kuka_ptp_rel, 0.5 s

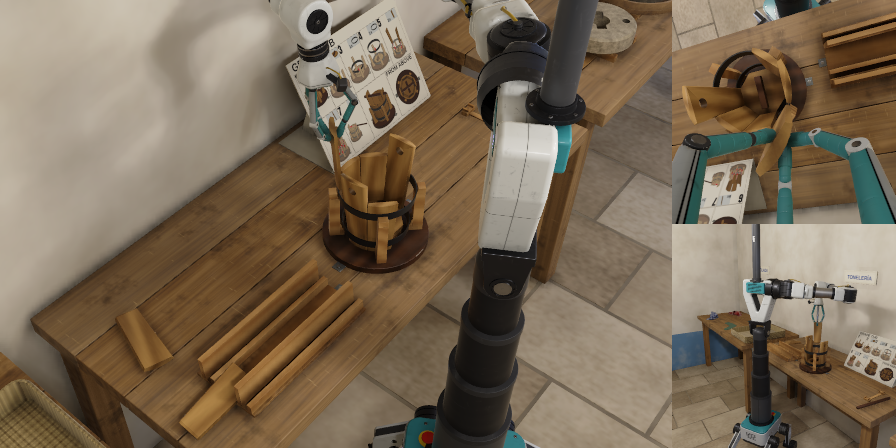R joints 79 70 -78 115 -89 100 -152, 373 -299 317, -14 -4 -99, 95 29 -14, 8, tips 0 -16 199, 6 4 197, -5 5 197. Torso joints 523. Base. Camera 122 1075 1459, 12 -69 -71, -99 -17 0

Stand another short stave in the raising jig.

PTP_REL {A1 -6.62, A2 0.31, A3 -2.88, A4 -0.37, A5 -5.68, A6 -7.18, A7 -0.59}
GRIP(7.8)
